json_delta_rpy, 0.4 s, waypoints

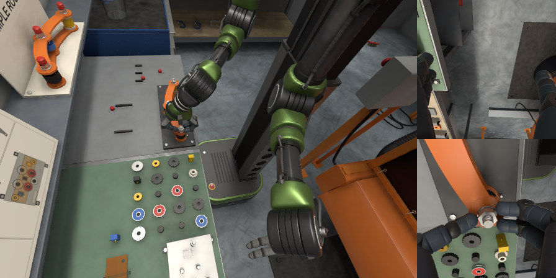R 361 92 64, -6 0 -100, -100 1 6, 20, tips 0 -19 128, 12 19 130, -12 19 130. L 161 540 130, 3 8 -100, -100 7 -2, 126, tips 0 75 145, 12 -74 147, -12 -74 147. Base. Camera 419 519 702, -21 -49 -84, -97 20 12

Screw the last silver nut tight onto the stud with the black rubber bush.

{"right": {"position": {"x": 1.5, "y": 0.8, "z": -0.4}, "rotation": {"roll": 0.3, "pitch": -0.6, "yaw": 38.2}, "grip": 0.01, "thumb": {"thumb_x": 0.0, "thumb_y": 12.0, "thumb_z": -6.3}, "index": {"index_x": 0.0, "index_y": -10.3, "index_z": -4.2}, "middle": {"middle_x": 0.0, "middle_y": -11.2, "middle_z": -4.2}}, "left": {"position": {"x": 0.2, "y": 0.3, "z": -0.1}}, "base": {"forward": 0.1, "left": 0.2, "turn_left": 0.0}}
